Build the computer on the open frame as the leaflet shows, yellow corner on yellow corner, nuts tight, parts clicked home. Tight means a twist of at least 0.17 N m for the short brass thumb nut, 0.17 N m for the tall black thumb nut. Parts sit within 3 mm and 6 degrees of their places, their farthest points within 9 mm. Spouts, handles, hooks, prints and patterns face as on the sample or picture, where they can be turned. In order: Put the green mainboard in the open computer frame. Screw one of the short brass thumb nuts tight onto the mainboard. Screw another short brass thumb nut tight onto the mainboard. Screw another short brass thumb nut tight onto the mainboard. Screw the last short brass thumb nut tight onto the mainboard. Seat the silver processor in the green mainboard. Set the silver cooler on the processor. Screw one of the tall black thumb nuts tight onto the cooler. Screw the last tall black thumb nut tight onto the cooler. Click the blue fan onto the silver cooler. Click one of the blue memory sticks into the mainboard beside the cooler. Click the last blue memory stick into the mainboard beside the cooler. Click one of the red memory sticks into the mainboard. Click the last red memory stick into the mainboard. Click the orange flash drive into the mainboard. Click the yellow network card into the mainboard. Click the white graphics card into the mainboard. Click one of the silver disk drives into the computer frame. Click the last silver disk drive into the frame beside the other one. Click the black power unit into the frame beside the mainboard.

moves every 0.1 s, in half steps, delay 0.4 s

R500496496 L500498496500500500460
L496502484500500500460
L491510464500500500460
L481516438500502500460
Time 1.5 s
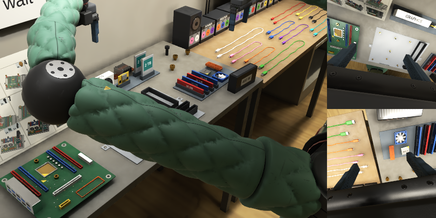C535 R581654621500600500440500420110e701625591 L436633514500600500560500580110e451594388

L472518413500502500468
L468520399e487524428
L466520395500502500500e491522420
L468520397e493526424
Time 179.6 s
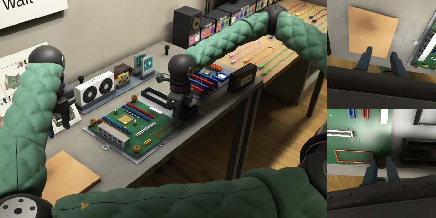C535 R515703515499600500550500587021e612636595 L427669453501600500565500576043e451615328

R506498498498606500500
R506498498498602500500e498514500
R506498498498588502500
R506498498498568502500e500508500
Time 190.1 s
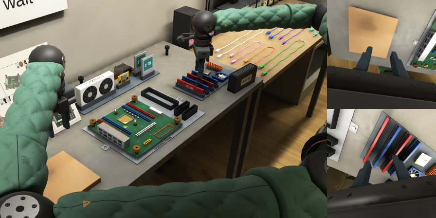C535 R538689578499600500493500600050e665633600 L427669453500600500565500576043e451615328

R527520568500440500500e510508500
R521522552500454500500
R515520534502470500500
R510512516502484500500
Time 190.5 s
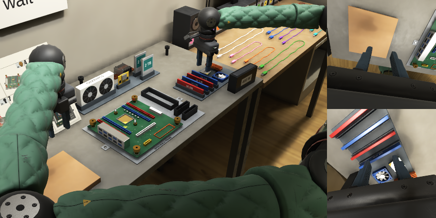C535 R546692597499600500442500581050e673634599 L427669453500600500565500576043e451615328

hold
hold
hold
hold
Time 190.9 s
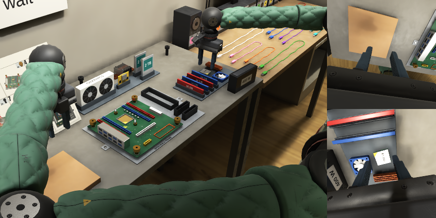C535 R550697609499600500417500556050e677635598 L427669453500600500565500576043e451615328

hold
R500496496
R498496496
hold
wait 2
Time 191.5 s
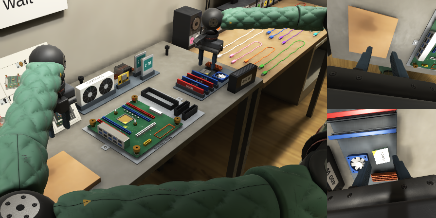C535 R550698610499600500416499554050e677635598 L427669453500600500565500576043e451615328

R502512498500498500500
R502526498
R502528498
R500522498
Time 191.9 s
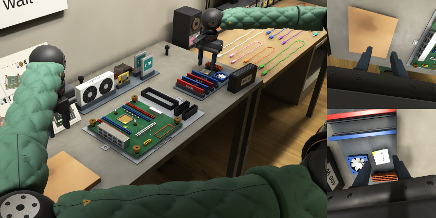C535 R550698610499600500416499554050e677635598 L427669453500600500565500576043e451615328

R500512498
hold
hold
R502496498500500500460
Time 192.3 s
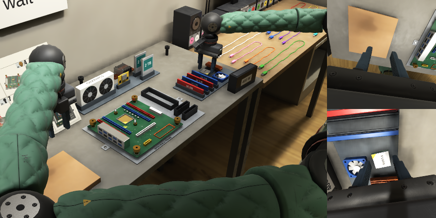C535 R550702610500600500416500554050e677637598 L427669453500600500565500576043e451615328

R502496498500500500460
R500496498500500500460
R500496498500500500461
hold
hold
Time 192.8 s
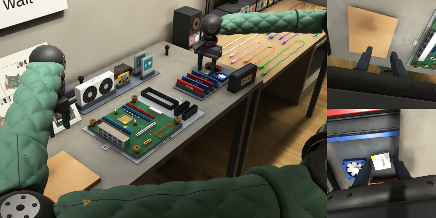C535 R550704610500600500416500554049e677638598 L427669453500600500565500576043e451615328

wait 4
R500470496
R496440492
R482422476
R465418459500502498500e450474507
